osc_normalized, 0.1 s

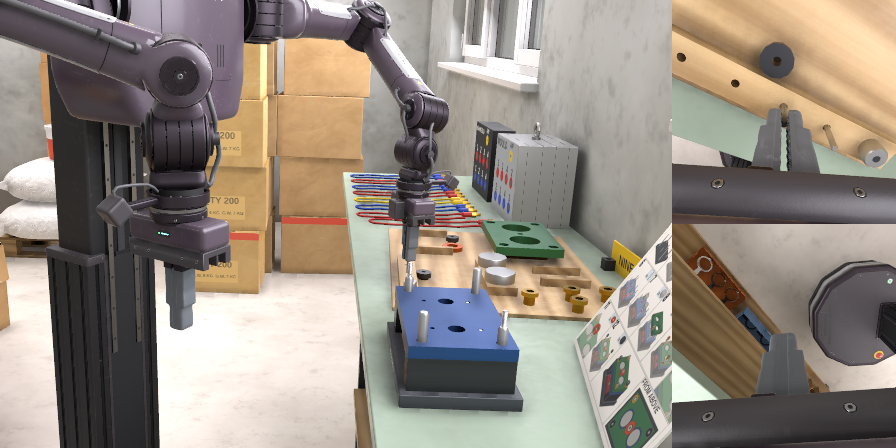R 369 -300 167, 0 0 -100, -100 0 0, 0. L 338 387 69, 0 0 -100, 78 -63 0, 4. Base. Camera 919 -878 491, -50 83 -26, 85 52 3

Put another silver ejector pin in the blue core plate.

[0.000, 0.000, 0.000, 0.000, 0.000, 0.000, 0.99, 0.001, 0.004, 0.107, 0.000, 0.000, 0.000, 1.00, 0.000, 0.000, 0.000]
